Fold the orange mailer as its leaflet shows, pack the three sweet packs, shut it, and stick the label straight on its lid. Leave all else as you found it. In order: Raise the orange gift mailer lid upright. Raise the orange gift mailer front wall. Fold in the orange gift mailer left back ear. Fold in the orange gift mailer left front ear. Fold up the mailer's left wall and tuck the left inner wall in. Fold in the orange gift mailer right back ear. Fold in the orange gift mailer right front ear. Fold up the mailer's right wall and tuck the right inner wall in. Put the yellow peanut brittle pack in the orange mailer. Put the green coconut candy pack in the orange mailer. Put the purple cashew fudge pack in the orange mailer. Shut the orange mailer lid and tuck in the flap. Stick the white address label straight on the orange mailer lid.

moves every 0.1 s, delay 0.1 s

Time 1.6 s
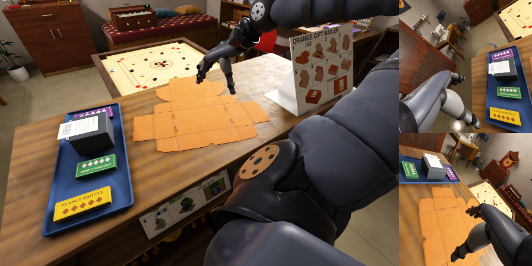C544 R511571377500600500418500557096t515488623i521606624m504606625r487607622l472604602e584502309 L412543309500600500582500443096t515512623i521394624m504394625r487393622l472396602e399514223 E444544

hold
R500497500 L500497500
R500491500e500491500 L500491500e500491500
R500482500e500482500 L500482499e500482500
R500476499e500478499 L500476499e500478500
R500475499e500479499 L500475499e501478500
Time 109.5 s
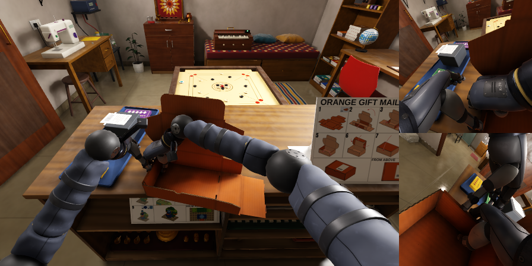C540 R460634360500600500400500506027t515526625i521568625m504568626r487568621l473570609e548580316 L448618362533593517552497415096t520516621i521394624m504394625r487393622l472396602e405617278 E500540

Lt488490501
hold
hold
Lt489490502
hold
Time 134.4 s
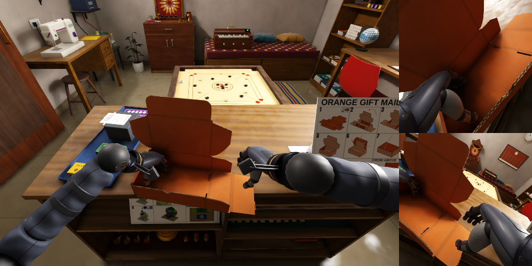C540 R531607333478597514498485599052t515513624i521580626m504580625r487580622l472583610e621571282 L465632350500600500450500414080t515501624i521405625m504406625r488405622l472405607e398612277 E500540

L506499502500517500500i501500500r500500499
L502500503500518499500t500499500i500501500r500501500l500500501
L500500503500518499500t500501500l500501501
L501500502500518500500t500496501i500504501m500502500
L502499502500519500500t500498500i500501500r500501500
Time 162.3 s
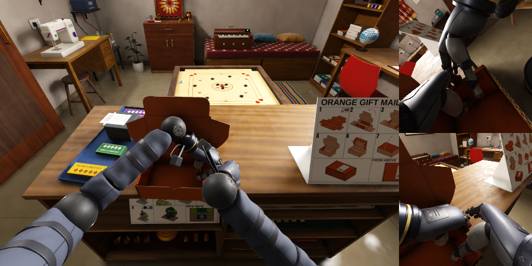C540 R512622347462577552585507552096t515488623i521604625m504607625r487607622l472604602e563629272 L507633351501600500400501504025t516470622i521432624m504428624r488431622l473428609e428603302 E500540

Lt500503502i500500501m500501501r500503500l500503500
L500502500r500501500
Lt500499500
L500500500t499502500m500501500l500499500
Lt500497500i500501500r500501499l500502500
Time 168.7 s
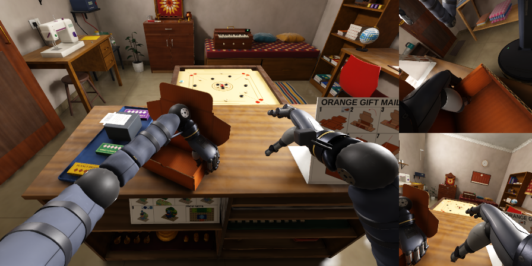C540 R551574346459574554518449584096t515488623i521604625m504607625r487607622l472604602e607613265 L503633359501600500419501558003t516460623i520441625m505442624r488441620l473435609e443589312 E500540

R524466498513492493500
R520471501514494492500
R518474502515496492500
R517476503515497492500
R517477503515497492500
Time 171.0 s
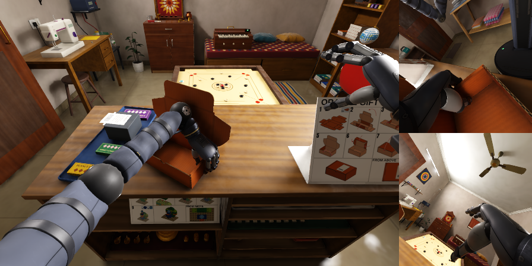C540 R572543349468547582483412544096t515488623i521604625m504607625r487607622l472604602e621602254 L503633360500600500420501560007t516463624i520440626m505440625r488440620l473434609e444588312 E500540

Lt499510500i500492500m500492500r500491501l500492500
Lt499513500
Lt500509501r499496501l500498500
Lm500498501l500502501
Lt500501500
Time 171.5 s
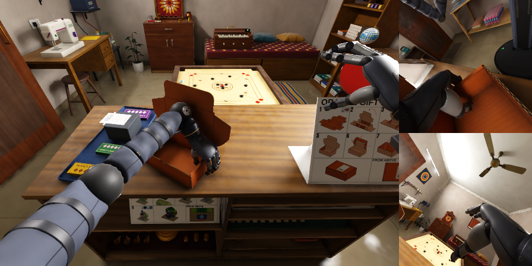C540 R572543349468547582483412544096t515488623i521604625m504607625r487607622l472604602e621602254 L503633360500600500420500560029t515475625i520431626m505432625r488431621l473427609e444588312 E500540

L500491500t500502500i500498500m499497501r500498501l499500500
L500475500l500499500
L499461500t500504500i500495500m500496500r500495500l500496500e493484506
L497453500500499500500e487477507
L489458502500494500500t500504500i500496500m500496500r500496500l500496500e481481506
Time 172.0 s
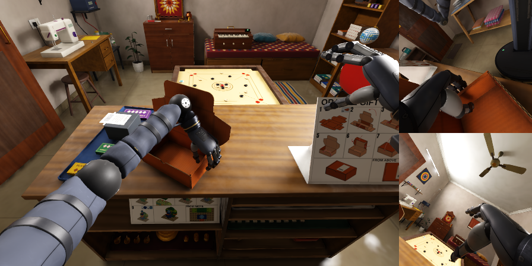C540 R572543349468547582483412544096t515488623i521604625m504607625r487607622l472604602e621602254 L502618360500600500420500559037t515479624i521427626m504427626r487427622l473425609e440582315 E500540

R499500500 L479473505500487500500e472493500
L471487506500483500500t500503500r500498500l500498500
L468494507500482499500i500499500
L468496507500482499500t500502500i500498500m500498500r500498500l500498500
L469496507499482500500l500499500
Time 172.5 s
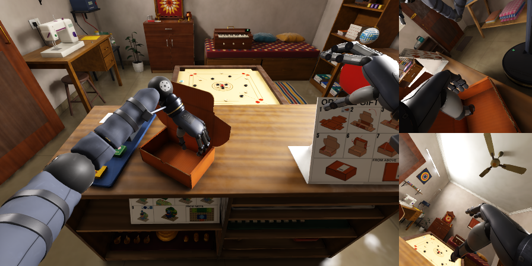C540 R572543349468547582483412544096t515488623i521604625m504607625r487607622l472604602e621602254 L489610363501600501407501536043t515482624i521424626m504424626r487424622l473422609e424582312 E500540

L469497507499482500500t500502500r500498500l500498500
L469497507500482500500t500501500
L468497506500483500500t500502500i500498500m500499500r500498500
L468496507500482500500t500501500r500499500l500499500
L469497507500482500500t500502500m500498500r500499500l500498500
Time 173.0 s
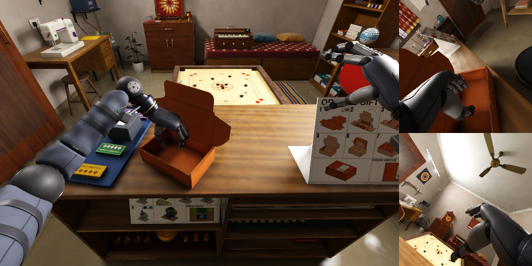C540 R572543349468547582483412544096t515488623i521604625m504607625r487607622l472604602e621602254 L470608367501600500400501499048t515485624i521422626m504422626r487421622l473419609e409584306 E500540

L469497506500482500500r500499500
L468498504500482501500t500502500i500498500m500498500r500498500
L466501501500482500500l500499500
L465503498500483500500t500502500i500498500m500498500r500498500l500498500
L465504496500483500500e473500478
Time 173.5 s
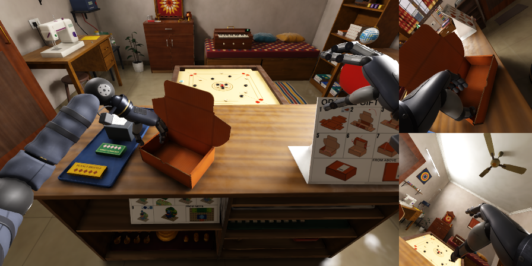C540 R572544349468547582483412544096t515488623i521604625m504607625r487607622l472604602e621602254 L454607369501600500405501468052t515487624i521420626m504420626r487419622l473417609e395586297 E500540

L466504496500482500500t500502500i500498500m500498500r500498500
L465505496500482500500
L465505495499482500500i500498500m500498500l500499500
L465504495499482500500r500499500
L465505496500482500500t500502500r500498500l500498500
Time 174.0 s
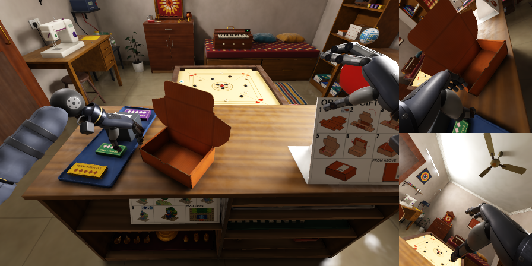C540 R572544349468547582483412544096t515488623i521604625m504607625r487607622l472604602e621602254 L435610367501600500421501438056t515489625i521417626m504417626r487417622l473415609e382586284 E500540

L465505496500482500500i500499500
L465505496500482501500t500502500i500498500m500498500r500498500l500498500
L465504496500482501500l500499500
L466504495500483500500t501502500i500498500l500499500
L465504495500482500500r500499500
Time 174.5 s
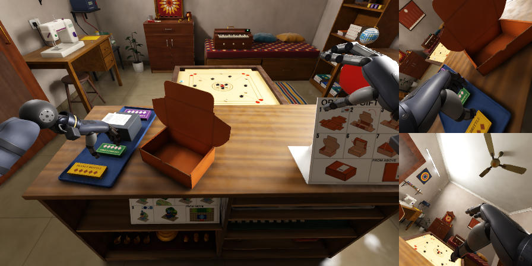C540 R572544349468547582483412544096t515488623i521604625m504607625r487607622l472604602e621602254 L413613364501600500450500414061t515491625i521415626m504415626r487415622l473412609e373584272 E500540

L465505496500482500500t500502500m500498500r500498500l500499500
L465505496500482500500i500499500
L467504496500483500500t500502500i500498500l500499500
L470504496500485500500t500501500
L479503497500489500500
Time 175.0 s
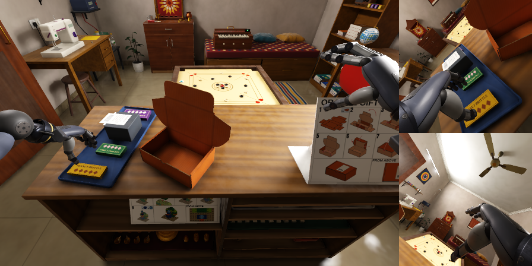C540 R572544349468547582483412544096t515488623i521604625m504607625r487607622l472604602e621602254 L397615362501600500478501402065t515493625i521413626m504413626r487413622l473411609e368580263 E500540

L490501499
hold
hold
hold
L504511499t500498500m500501500r500501500l500501500
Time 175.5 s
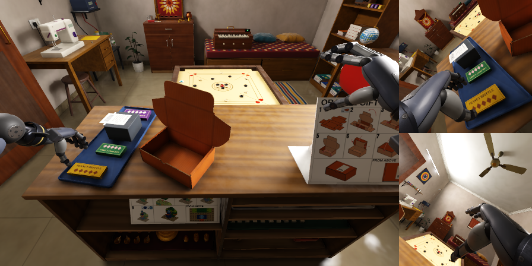C540 R572544349468547582483412544096t515488623i521604625m504607625r487607622l472604602e621602254 L392616362501600500485501401065t515493625i521413626m504413626r487413622l473411609e368580262 E500540

L508522498500499500500t500494500i500502500m500502500
L506532498t500499500i500500499m500501500e501506497
L502536499t500494500i500503500m500502500
L500532499t500502500i500501500m500500499l499496499
L501524499m500499500
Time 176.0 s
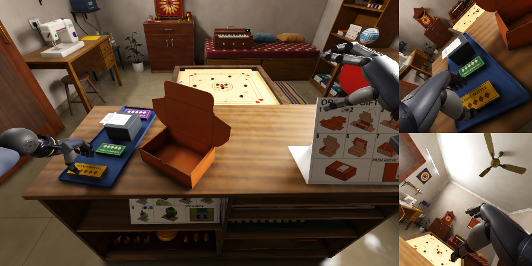C540 R572544349468547582483412544096t515488623i521604625m504607625r487607622l472604602e621602254 L395630361501600500486500401059t515488625i521414625m504415626r487414622l474415610e369584260 E500540

L500512500l499496499
Ll499497499
Lt500501500
Lt500497500i500504500m500504500r500504500l500503500
Lt500496500i500505500m500505500r500505500l500503500
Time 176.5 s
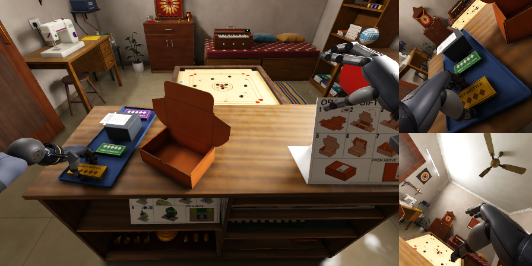C540 R572544349468547582483412544096t515488623i521604625m504607625r487607622l472604602e621602254 L395634361501600501486501401061t515491625i521416625m504415625r487415622l473412610e369585260 E500540

Li500505500r500505500
Lt500496500i500505500m500505500r500505500l499499499
Lt500496500i500505500m500505500r500505500l499497498
Lt500496500i500505500m500505500r500505500l499497498
Lt500495500i500505500m500505500r500505500l499492498
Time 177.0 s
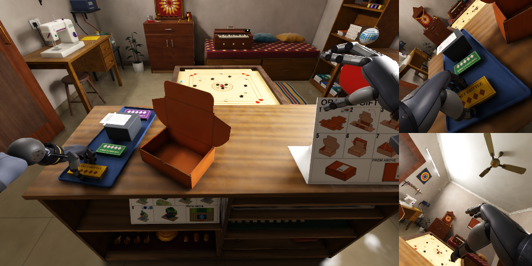C540 R572544349468547582483412544096t515488623i521604625m504607625r487607622l472604602e621602254 L395634361501600500486501401050t515489625i521424625m504422625r487423622l473418611e369585260 E500540

Li500505500m500505500r500505500
Lt500499500i501500500m500505500r500505500
Li500499500m500505500r501500500
Lt500495500i500503500m500501500r500501500
R500500500 Lt500490499i500506499m500501499
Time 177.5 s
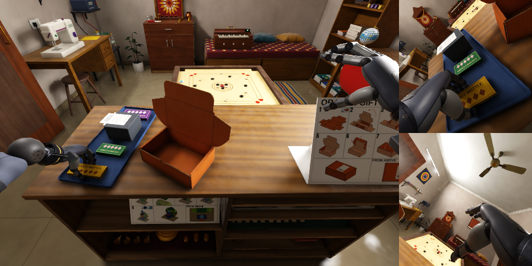C540 R572544349468547582483412544096t515488623i521604625m504607625r487607622l472604602e621602254 L395634361501600501486501401048t515489625i521426626m504427626r488426622l472410609e369585260 E500540

Lt501484498i500508499m500502499r500502499
Lr500502499
Lt501485498m500504499
Li500508498
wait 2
L500485500
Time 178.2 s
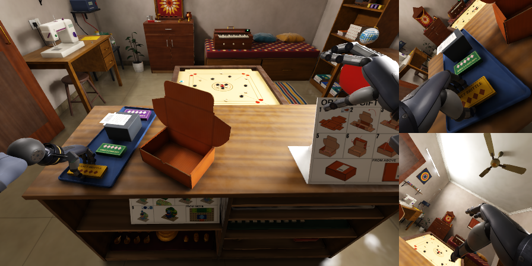C540 R572544349468547582483412544096t515488623i521604625m504607625r487607622l472604602e621602254 L395634361501600500486501401045t515487624i521427625m503427625r487427621l472410609e369585260 E500540

L500468500
L499454501
L502451501
L513456507500502500500
L525466513499504500500
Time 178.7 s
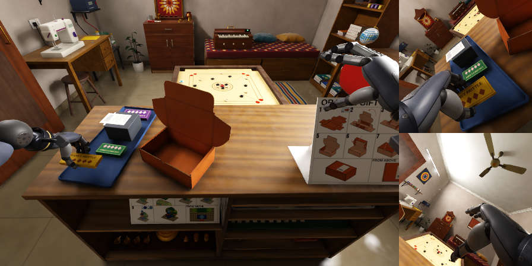C540 R572544349468547582483412544096t515488623i521604625m504607625r487607622l472604602e621602254 L395615362501600501485501401045t515487624i521427625m503427625r487427621l472410609e368580264 E500540

L536482519499506500500t499486498i499508499m501504499
L542496523500507500500
L544503523500507500500
L544504523501507500500
L544504523501507500500
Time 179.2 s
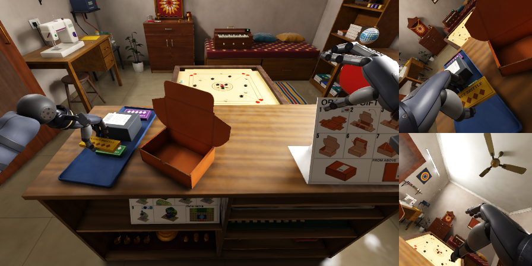C540 R572544349468547582483412544096t515488623i521604625m504607625r487607622l472604602e621602253 L419609374501600500472500404045t515487624i521427626m504427625r487427621l472410609e380585282 E500540

L545503523500507500500
L545503523500507500500
L545504522501507500500
L546504515501507500500
L547503507500507500500e523500518
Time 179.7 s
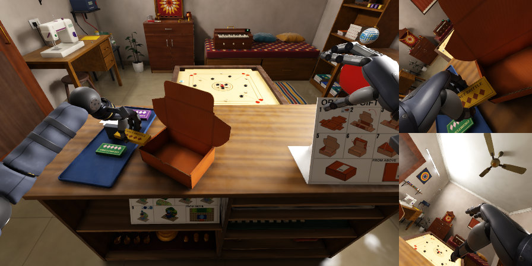C540 R572544349468547582483412544096t515488623i521604625m504607625r487607622l472604602e621602253 L441611385501600500461500408045t515487624i521427626m504427625r487427621l472410609e397588297 E500540

L547502494500506500500
L546502484501506500500
L544503478501506500500
L542503476500505500500
L536502480500504499500
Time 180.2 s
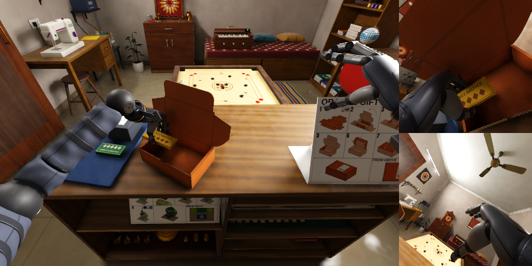C540 R572543349468547582483412544096t515488623i521604625m504607625r487607622l472604602e621602254 L467613379500600500450500413045t515487624i521427626m504427625r487427621l472410609e405590301 E500540

L527501485500504499500
L514500492
L504500497
hold
hold
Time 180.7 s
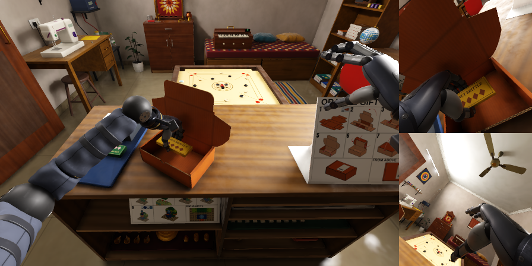C540 R572543349468547582483412544096t515488623i521604625m504607625r487607622l472604602e621602254 L476613373501600500447501415045t515487624i521427626m504427625r487427621l472410609e407592302 E500540

L501515499
L503531498
L503538498500501500500
L502535499
L501529498500501500500
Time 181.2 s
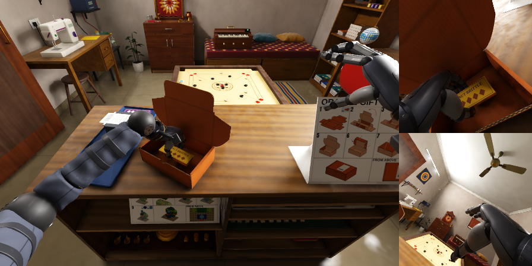C540 R572543349468547582483412544096t515488623i521604625m504607625r487607622l472604602e621602254 L477628372501600500446501416045t515487624i521427626m504427625r487427621l472410609e408598298 E500540

L501521499t500489499i500506499m500503499r501501500
L500512500t500496500i500502500m500501500r500501500
Lt500501500i500499500m500499500r500499500l500499500
Lt500502500i500498500m500498500r500498500l500498499
Lt500503500i500497500m500497500r500496500l500496499
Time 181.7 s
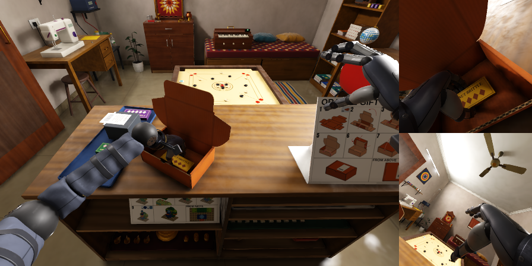C540 R572543349468547582483412544096t515488623i521604625m504607625r487607622l472604602e621602254 L478634372501600500445501416049t515489624i521426626m504425625r487426621l473410609e408601296 E500540

Lt500504500i500496500m500496500r500495500l500495498
Lt500505500i500490500m500490500r500490500l499493497
Lt500502500l500497499
Lt500499500l500501501
Ll500504502
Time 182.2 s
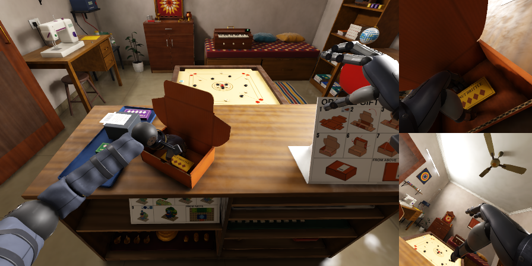C540 R572543349468547582483412544096t515488623i521604625m504607625r487607622l472604602e621602254 L478634372501600500445501416063t515493624i521415626m504415625r488415621l472405607e408601296 E500540

Ll500505502
Ll500506502
hold
hold
L500482500l500501500
L500463500
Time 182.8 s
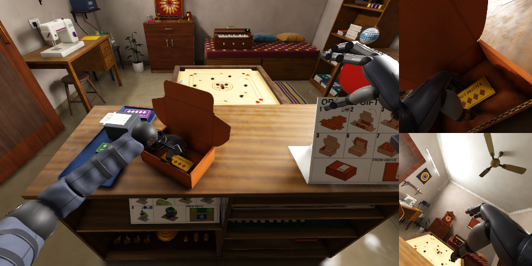C540 R572543349468547582483412544096t515488623i521604625m504607625r487607622l472604602e621602254 L477633372501600500445500416062t515492624i521415626m504415625r488415621l472412609e408600297 E500540

L498452500e497478513
L494451502500499501500t500501500i500498500m500499500r500498500l500498500
L480461509500498501500
L465475516499497500500t500502500i500498500m500497500r500497500
L455485521499496499500t500502500m500498500l500499500
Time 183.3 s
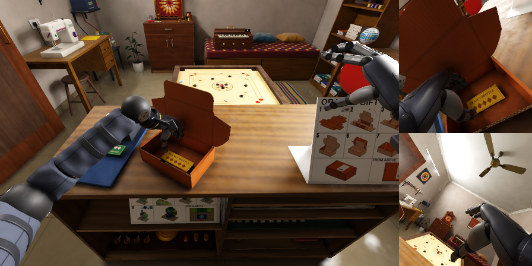C540 R572543349468547582483412544096t515488623i521604625m504607625r487607622l472604602e621602254 L469609376500600500448500415065t515493624i521413626m504413625r487412621l472410609e404589302 E500540

L451490523500495500500t500503500i500498500m500497500r500498500l500498499
L451492523500495500500
L451493520500494500500i500498500r500499500
L449496513500492500500r500499500
L448498506501489500500
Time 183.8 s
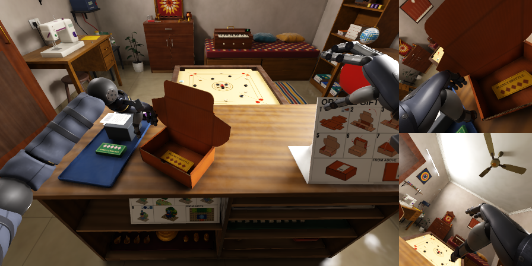C540 R572543349468547582483412544096t515488623i521604625m504607625r487607622l472604602e621602254 L445605387501600499456500410070t515495624i521411626m504411625r487410622l473412609e397584299 E500540

L447502499501487500500
L447504495500486501500e476497480
L448510494500487501500
L452515495500490500500
L462521496
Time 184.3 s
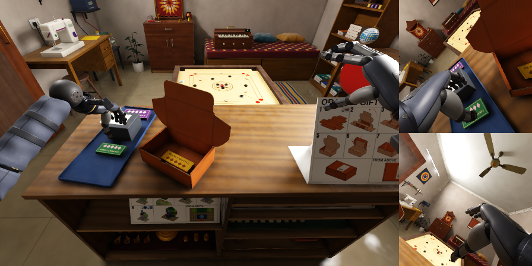C540 R572543349468547582483412544096t515488623i521604625m504607625r487607622l472604602e621602254 L416608386500600500479500402070t515496624i521410626m504410625r487410622l473412609e385584289 E500540

L474521498500498500500
L487513499
L496504499
hold
hold
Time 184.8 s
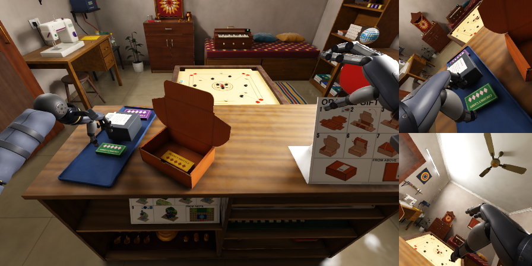C540 R572543349468547582483412544096t515488623i521604625m504607625r487607622l472604602e621602254 L406615385501600500482500402070t515496624i521410626m504410625r487410622l473412609e383585286 E500540

L501514500
L502529500500501500500
L502535501
L502532503
L502527502
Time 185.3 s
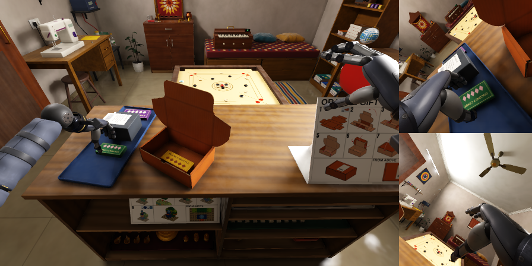C540 R572543349468547582483412544096t515488623i521604625m504607625r487607622l472604602e621602254 L407629386501600500481500402070t515496624i521410626m504410625r487410622l473412609e385590285 E500540

L501520501
L500511500
hold
hold
L500501500t500496500i500502499m500504500r500504500l500502500
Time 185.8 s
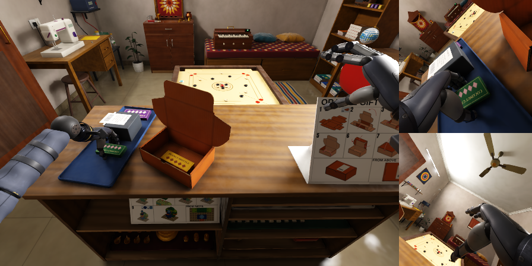C540 R572543349468547582483412544096t515488623i521604625m504607625r487607622l472604602e621602254 L407634386501600501481501402070t515496624i521410626m504410625r487410622l473412609e386592284 E500540

Lt500495500i500503499m500505500r500505500
Lt500495500i500504500r500505500l499501499
Lt500495500i500506500m500505500r500505500l499498499
Lt500495500i500506500m500505500r500505500l499497498
Lt500495500i500505500m500505500r500505500l499497498
